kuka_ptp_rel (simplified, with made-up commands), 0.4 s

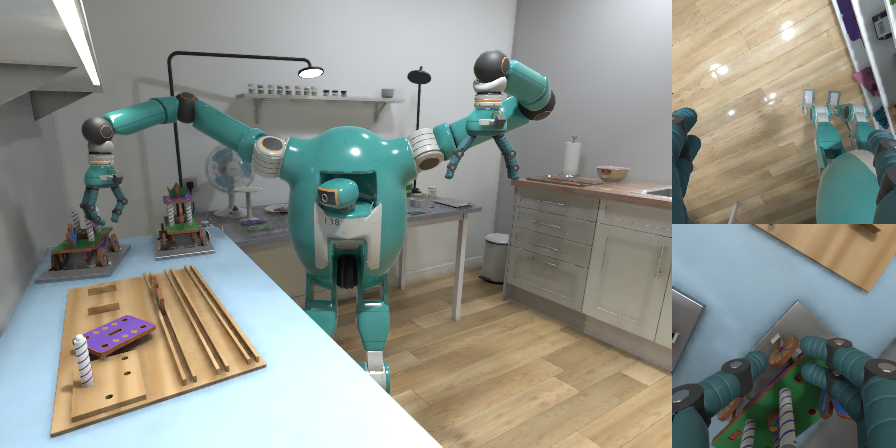R joints 68 133 -83 96 117 -73 4, 212 -664 159, 2 -4 -100, 89 -46 3, 25, tips 0 -21 145, 12 20 146, -12 21 146. L joints 139 99 -99 121 -57 100 -41, 317 313 299, 0 0 -100, 0 -100 0, 126, tips 0 75 145, 12 -74 147, -12 -74 147. Torso joints 477. Base. Camera 1256 -9 414, -97 -2 -25, -2 100 0

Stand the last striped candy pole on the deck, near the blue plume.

R: PTP_REL {A1 -0.14, A2 -0.41, A3 0.11, A4 0.56, A5 -0.28, A6 0.43, A7 0.91}
R: GRIP(25.2)
L: PTP_REL {A1 -0.04, A2 -0.06, A3 -0.03, A4 -0.06, A5 -0.02, A6 -0.03, A7 -0.03}
